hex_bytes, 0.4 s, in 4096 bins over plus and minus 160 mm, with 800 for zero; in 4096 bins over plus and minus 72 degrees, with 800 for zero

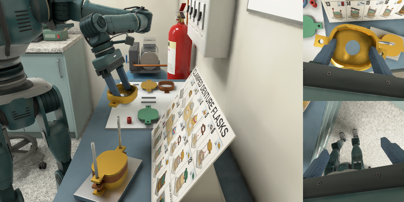R -446 122 488, 0 100 0, -76 0 -65, 110. L -94 297 702, 36 93 -11, -28 -1 -96, 70. Base. Camera 1347, 0 43 90, 100 0 0

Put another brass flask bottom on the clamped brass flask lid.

80080080080080080000087BCD68117F07EE83541F800800800
